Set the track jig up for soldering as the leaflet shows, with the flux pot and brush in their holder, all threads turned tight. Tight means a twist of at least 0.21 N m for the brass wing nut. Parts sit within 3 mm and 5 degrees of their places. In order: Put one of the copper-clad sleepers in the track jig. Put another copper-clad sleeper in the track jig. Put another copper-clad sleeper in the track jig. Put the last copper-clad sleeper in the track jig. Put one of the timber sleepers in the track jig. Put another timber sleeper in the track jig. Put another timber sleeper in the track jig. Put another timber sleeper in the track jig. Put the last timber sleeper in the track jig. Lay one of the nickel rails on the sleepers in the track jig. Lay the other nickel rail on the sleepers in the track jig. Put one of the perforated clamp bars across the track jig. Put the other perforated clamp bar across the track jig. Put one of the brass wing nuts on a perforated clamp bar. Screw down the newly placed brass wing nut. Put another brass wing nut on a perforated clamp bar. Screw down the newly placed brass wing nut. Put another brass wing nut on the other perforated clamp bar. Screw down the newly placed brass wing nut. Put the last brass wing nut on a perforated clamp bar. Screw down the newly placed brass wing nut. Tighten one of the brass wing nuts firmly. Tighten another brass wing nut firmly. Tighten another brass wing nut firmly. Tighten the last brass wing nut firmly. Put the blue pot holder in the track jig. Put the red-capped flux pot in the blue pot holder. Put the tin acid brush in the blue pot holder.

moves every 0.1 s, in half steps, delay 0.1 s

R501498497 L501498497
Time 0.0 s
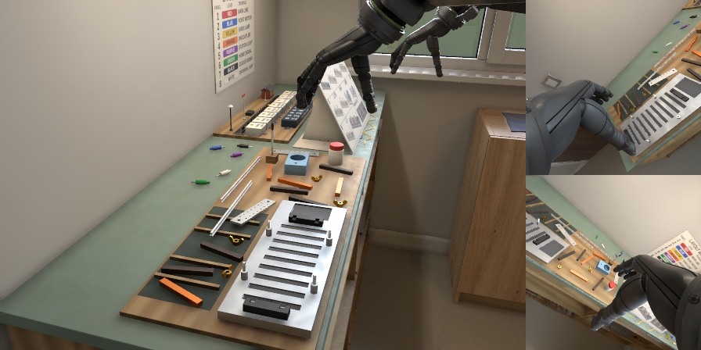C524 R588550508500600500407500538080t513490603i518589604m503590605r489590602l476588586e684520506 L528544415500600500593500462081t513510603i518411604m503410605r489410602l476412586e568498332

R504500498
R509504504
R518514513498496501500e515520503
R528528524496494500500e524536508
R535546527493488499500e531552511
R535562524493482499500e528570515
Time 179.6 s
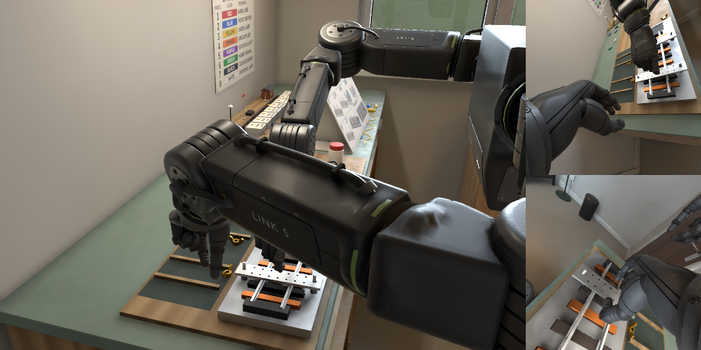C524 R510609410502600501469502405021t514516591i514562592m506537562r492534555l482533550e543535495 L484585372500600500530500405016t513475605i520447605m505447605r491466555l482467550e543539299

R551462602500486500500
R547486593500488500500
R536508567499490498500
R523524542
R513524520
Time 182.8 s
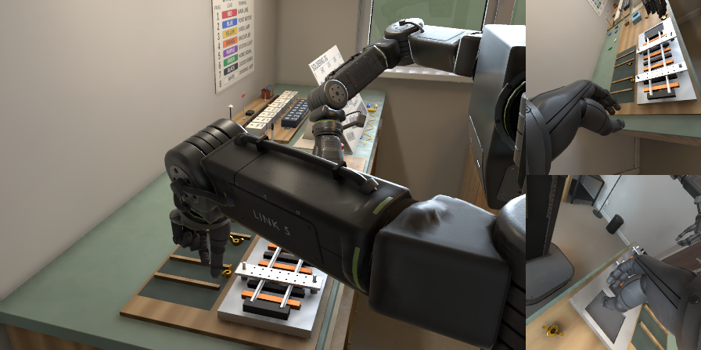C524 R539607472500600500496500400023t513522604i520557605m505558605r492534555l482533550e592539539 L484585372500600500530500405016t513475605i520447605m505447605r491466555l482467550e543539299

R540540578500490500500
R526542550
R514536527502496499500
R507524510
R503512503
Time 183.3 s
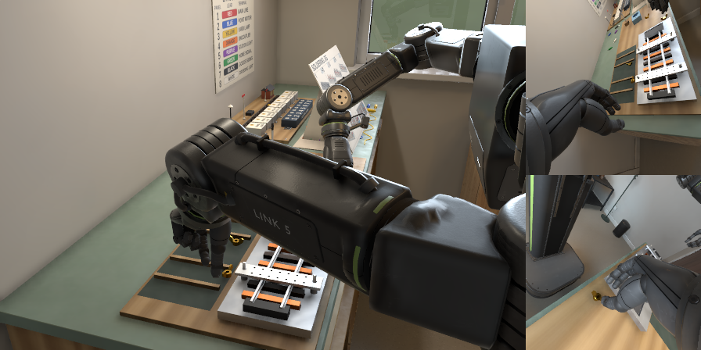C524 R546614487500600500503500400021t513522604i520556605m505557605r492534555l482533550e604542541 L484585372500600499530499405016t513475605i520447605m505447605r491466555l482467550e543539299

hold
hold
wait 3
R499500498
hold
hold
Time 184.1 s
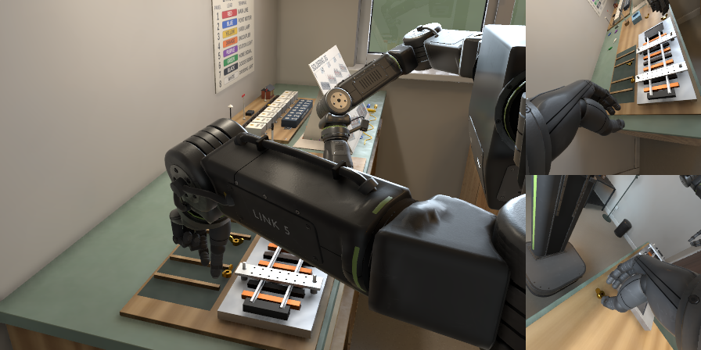C524 R546616488500600500503500400021t513522604i520556605m505557605r492534555l482533550e603542541 L484585372500600499530499405016t513475605i520447605m505447605r491466555l482467550e543539299

hold
R503506501
R503514501500498500500
R503526501
R502532499
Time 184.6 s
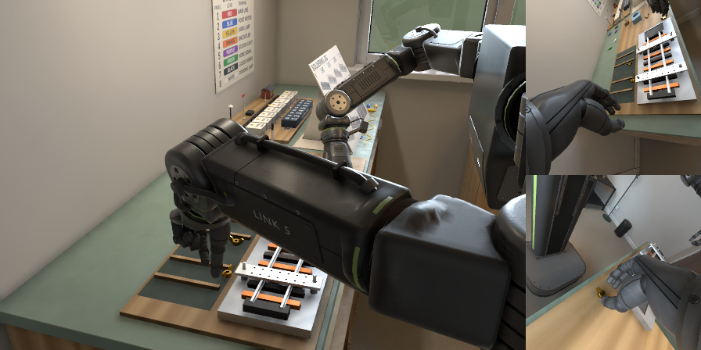C524 R546617488500600500504500400021t513522604i520556605m505557605r492534555l482533550e603542541 L484585372500600499530499405016t513475605i520447605m505447605r491466555l482467550e543539299

R502530499
R502522499
hold
hold
hold
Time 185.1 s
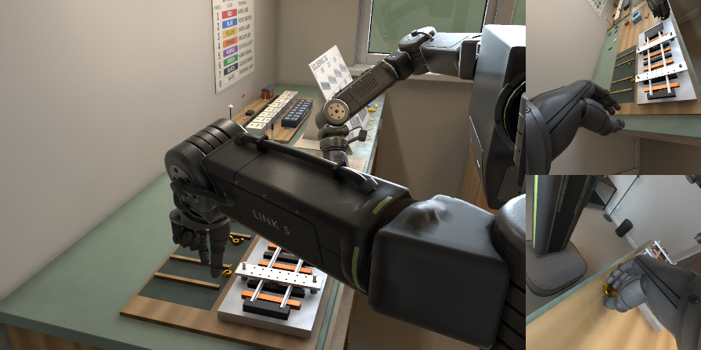C524 R546622488500600500504500400021t513522604i520556605m505557605r492534555l482533550e601545541 L484585372500600499530499405016t513475605i520447605m505447605r491466555l482467550e543539299

Rt500502500i500497500m500497500
Rt500505500i500495500m500495500
Ri500495500m500495500
Rt500505500i500495500m500495500
Rt500504500i500495500m500495500
Ri500498500m500498500
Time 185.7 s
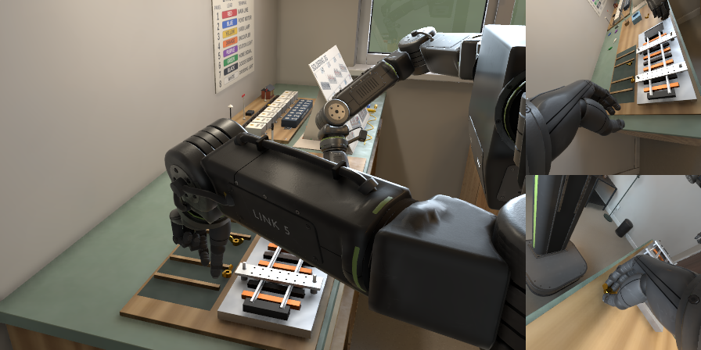C524 R546622488500600500504500400010t513528605i520550606m505551606r492534555l482533550e601545541 L484585372500600499530499405016t513475605i520447605m505447605r491466555l482467550e543539299

Rt500504499i499498499m500498499
Rt501509497i499496498m500497498r500500498l500500498
Rt501512496i499495498m500495497
Rr500500498l501500498
Rt500509497i499495499m500494498r500500498l501500498
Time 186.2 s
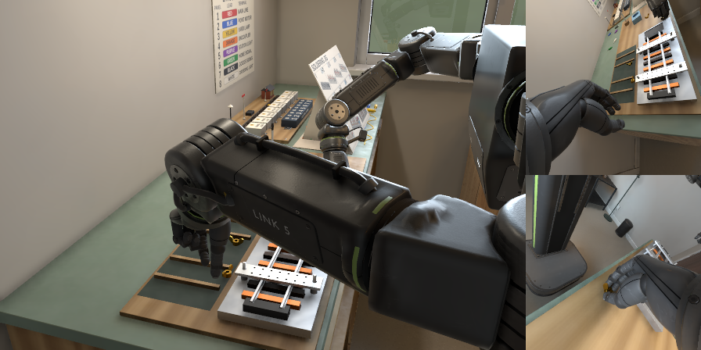C524 R546622488500600500504500400007t513530604i520549605m505549605r492534553l482533548e601545541 L484585372500600499530499405016t513475605i520447605m505447605r491466555l482467550e543539299

Rt500507498m500495499r500500498
Rr500500498l500500498
Rr500500498l500500498
Rr500500498
R503492501
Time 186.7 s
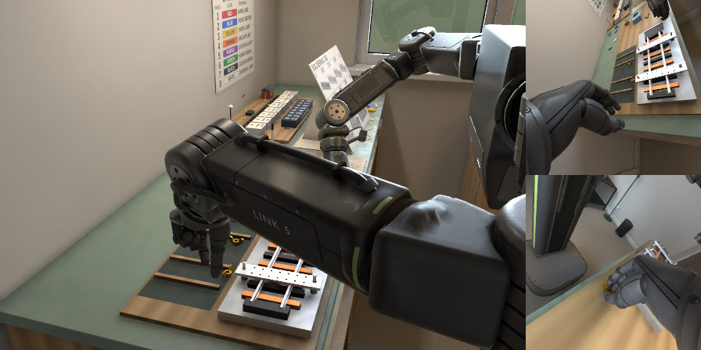C524 R546622488500600500504500400006t513529604i520549606m505549606r492534550l482533546e601545541 L484585372500600499530499405016t513475605i520447605m505447605r491466555l482467550e543539299

R503480501r500501498l500501498
R499462492500498500500
R494444476500496500500e491480500
R488436451500492500500e467476495
R479438422500488500500t500509497r500501499l500501499e443476490
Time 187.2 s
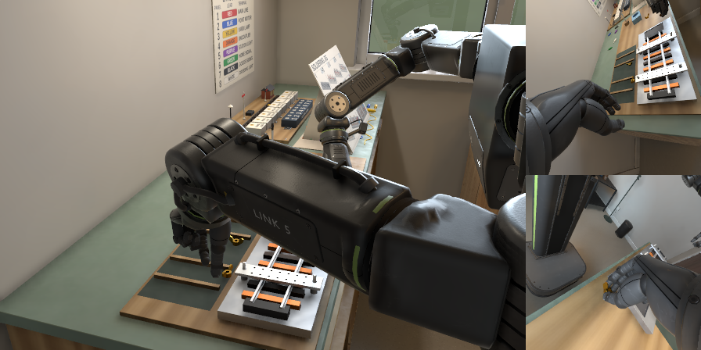C524 R546616486500600500506500400006t513529604i520549606m505549606r492535548l482534543e602543541 L484585372500600499530499405016t513475605i520447605m505447605r491466555l482467550e543539299

R474448400500484500500e417484479
R471458386500484500500i499495498m500496498e403484472
R470464380498482501500t500510497i499494498m499495497r499501499e392486462
R470468380498482501500t501511496e391488454
R469472378498482501500e388490442
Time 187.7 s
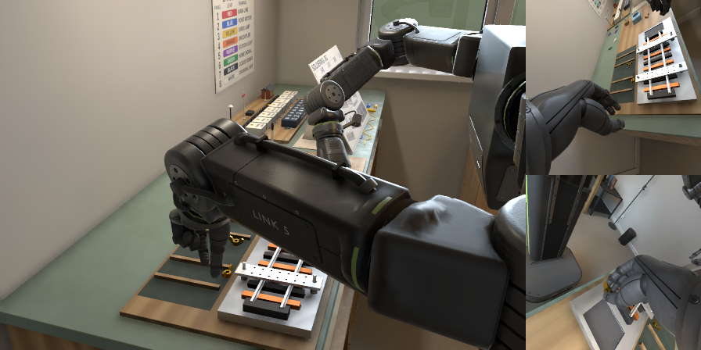C524 R540606465500600501517501401006t513530604i520548606m505548605r492536547l482535543e586539536 L484585372500600499530499405016t513475605i520447605m505447605r491466555l482467550e543539299

R469476378498482501500e387496429
R471492388498482501500e401498432
R477512407498486501500
R486526436498490501500
R494528466
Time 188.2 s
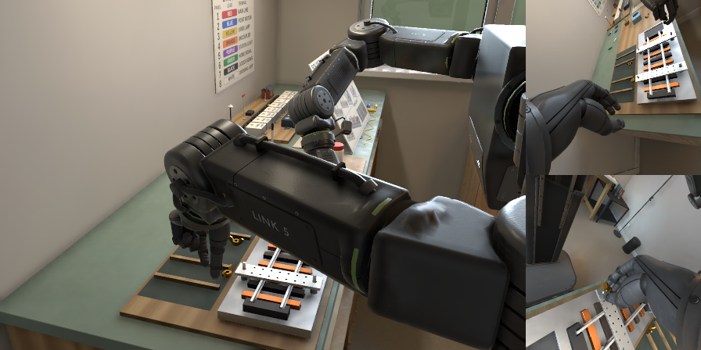C524 R533604442500600501529501404006t513530604i520549606m504548605r491536547l482535543e564537523 L484585372500600499530499405016t513475605i520447605m505447605r491466555l482467550e543539299

R499524487
Rt500508498m501496499
Rt499507498i499495498m501497499
hold
hold
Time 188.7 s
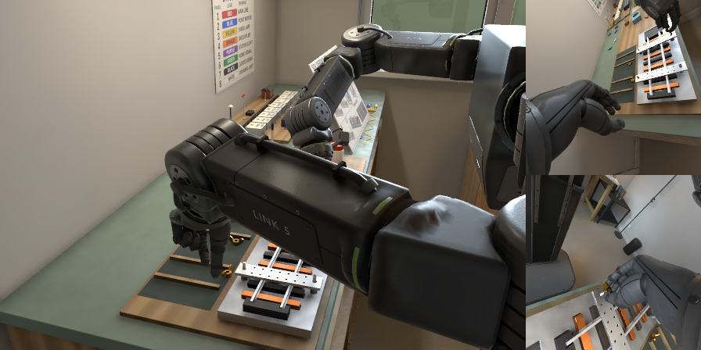C524 R533608439500600500530500405006t513529604i520548606m505548605r491536547l482535543e560540520 L484585372500600500530499405016t513475605i520447605m505447605r491466555l482467550e543539299

Rt501508498
hold
hold
hold
hold
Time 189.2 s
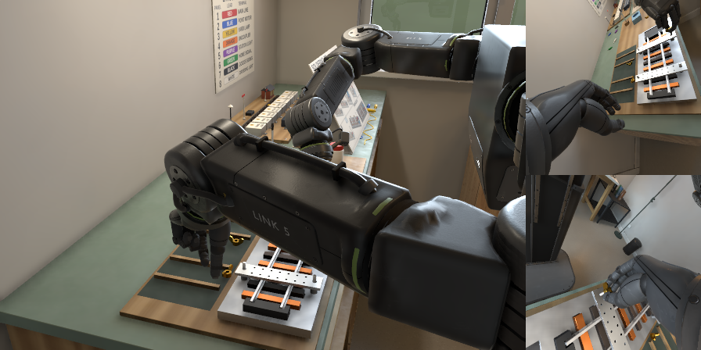C524 R533608439500600500530500405006t513529605i521548605m506549605r491536547l482535543e560540520 L484585372500600500530500405016t513475605i520447605m505447605r491466555l482467550e543539299

hold
R503500501496500502500
R502502504494500501500
R502504504494500501500
R502504504
R503506501
R502506499
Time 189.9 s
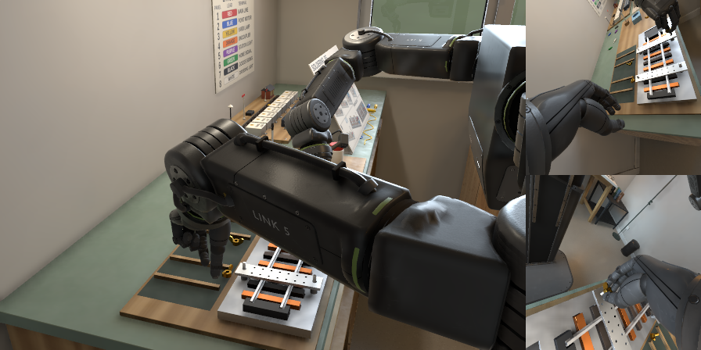C524 R533609439500600497530497405006t513529605i521548605m506549605r491536547l482535543e561542521 L484585372500600500530500405016t513475605i520447605m505447605r491466555l482467550e543539299

R502510499
R503512501
R503510501
R503508501
R503504501
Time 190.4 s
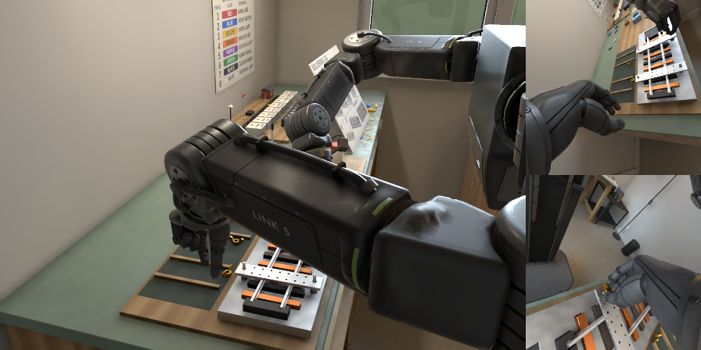C524 R532611439500600497530497405006t513529605i521548605m506549605r491536547l482535543e561543520 L484585372500600500530500405016t513475605i520447605m505447605r491466555l482467550e543539299

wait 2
Rt501507498i499497499m499497499
Rt500503499i500499499m500499499
Rt500499500i500501500m500501500
Rt500499500i500501500
Rt500498500i500502500m500502500
Rt500498500i500502500m500503500
Rt500495500i500505500m500506500r500500501l500500501
Rt500490500i500510500m500510500r500499503l500499503
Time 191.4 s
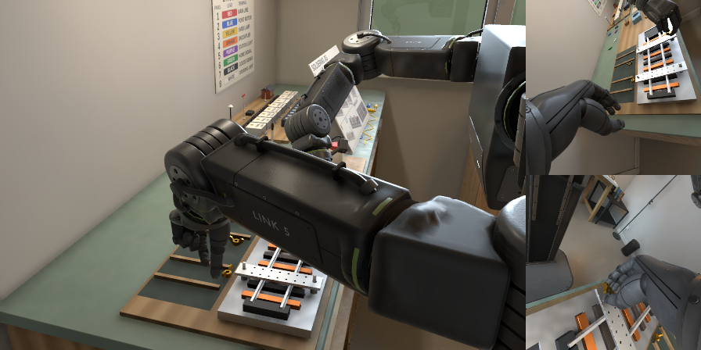C524 R533611439500600497530497405011t513527605i521551605m506551605r491536547l482535543e561544520 L484585372500600500530500405016t513475605i520447605m505447605r491466555l482467550e543539299

Rt500489500i499512500m500511500l501498503
Rr500498505l500499503
Rr500500503
Rr500500503l500500501
Rr500500503l501500501
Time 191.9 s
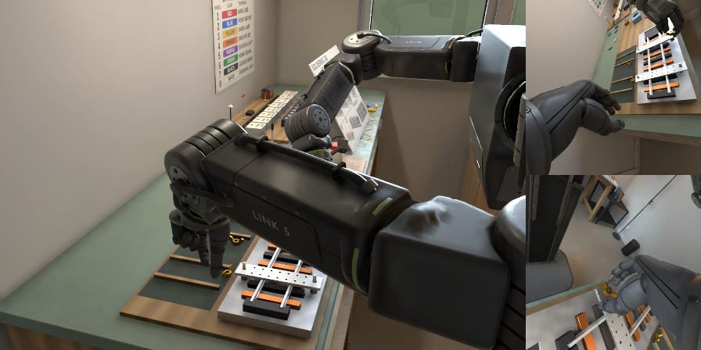C524 R533611439500600497530497405036t513515605i520564605m506563605r491534552l481533546e561544520 L484585372500600500530500405016t513475605i520447605m505447605r491466555l482467550e543539299

Rr500500502l501500501
Rr500500502l500500501
Rl500500501
Rl500500501
Rr500499501l500500501
Rl500500501
hold
Rl501500501
hold
hold
R503500503
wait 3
